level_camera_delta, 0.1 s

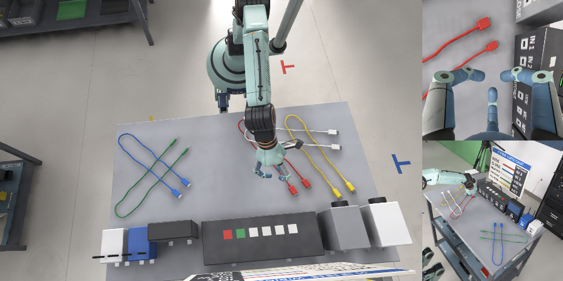R 165 867 230, 28 85 -44, -46 -29 -84, 30, tips 0 -23 133, 20 12 133, -20 11 132. Base. Camera 948, -6 92 39, 100 7 0

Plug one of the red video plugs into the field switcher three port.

R529532491500505497501t500500500i500500500m500500500
